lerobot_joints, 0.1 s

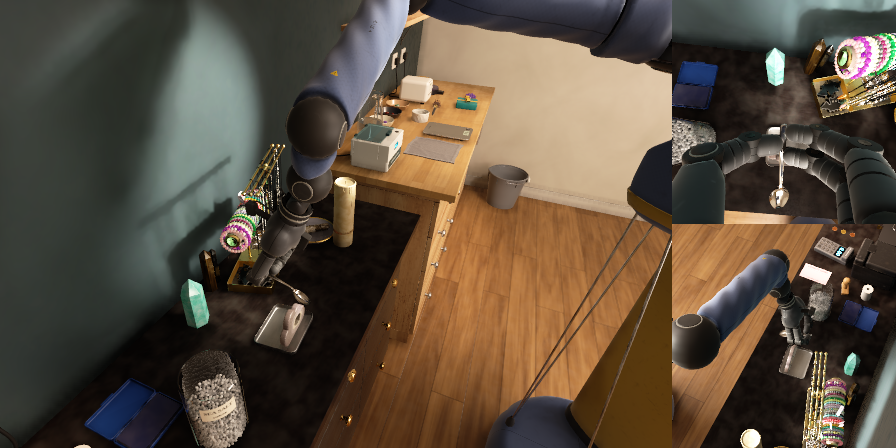R joints 101 36 -122 90 -68 -15 -84, 909 -363 1000, 29 -30 -91, -68 -74 3, 1, tips 0 -13 158, 15 11 160, -15 10 160. Torso joints 836. Camera 1010 261 1540, -32 -77 -56, -93 37 3
{"j1.pos": 101.3, "j2.pos": 35.6, "j3.pos": -122.4, "j4.pos": 89.9, "j5.pos": -68.3, "j6.pos": -15.2, "j7.pos": -83.8, "grip.pos": 0, "thumb_x.pos": 0.0, "thumb_y.pos": -12.9, "thumb_z.pos": 158.0, "index_x.pos": 15.2, "index_y.pos": 10.7, "index_z.pos": 159.5, "middle_x.pos": -15.2, "middle_y.pos": 9.6, "middle_z.pos": 160.2, "t1.pos": 836.5}

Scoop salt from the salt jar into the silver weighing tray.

{"j1.pos": 101.8, "j2.pos": 29.7, "j3.pos": -122.7, "j4.pos": 86.4, "j5.pos": -71.3, "j6.pos": -19.1, "j7.pos": -80.4, "grip.pos": 0, "thumb_x.pos": 0.0, "thumb_y.pos": -10.9, "thumb_z.pos": 158.1, "index_x.pos": 15.2, "index_y.pos": 8.8, "index_z.pos": 158.6, "middle_x.pos": -15.2, "middle_y.pos": 6.6, "middle_z.pos": 158.2, "t1.pos": 836.5}
